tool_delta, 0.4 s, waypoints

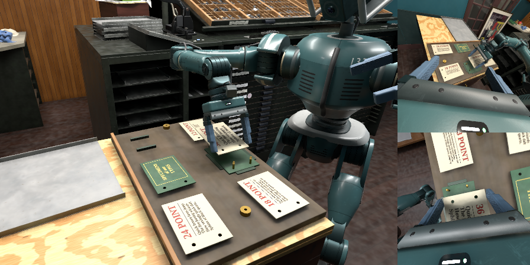R 95 380 662, 21 88 -43, -89 -1 -46, 99. L 320 154 508, -89 42 15, 10 -13 99, 110. Base. Camera 490, 1 47 89, 100 -2 0

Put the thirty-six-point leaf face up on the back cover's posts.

R505484515500500501494 L500500500 B500500500
